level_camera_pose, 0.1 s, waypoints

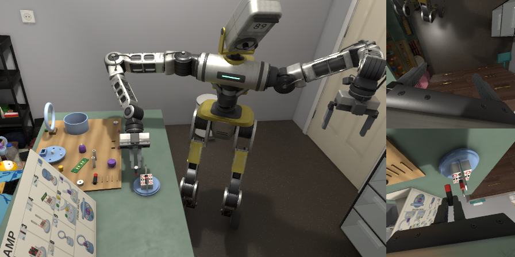R -148 701 764, 16 60 -79, 98 0 20, 13. L 537 465 753, 0 100 0, 98 0 -22, 110. Base. Camera 798, 5 56 83, 100 -9 0
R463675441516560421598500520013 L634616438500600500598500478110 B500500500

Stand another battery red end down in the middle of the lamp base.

R465675441517552417598501520000 L635616438
